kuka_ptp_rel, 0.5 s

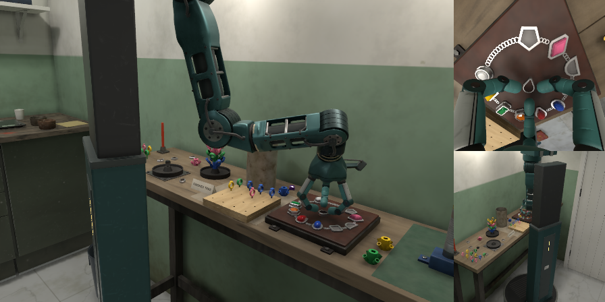R joints 47 7 96 41 -102 97, 362 -198 885, 0 0 -100, -70 -71 0, 29, tips 0 -23 136, 20 11 136, -20 11 136. Torso joints 791. Base. Camera -209 -783 1254, 43 86 -27, 90 -44 3

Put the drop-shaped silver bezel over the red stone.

PTP_REL {A1 -1.67, A2 -4.88, A3 9.55, A4 -6.44, A5 14.50, A6 25.86}
GRIP(32.6)
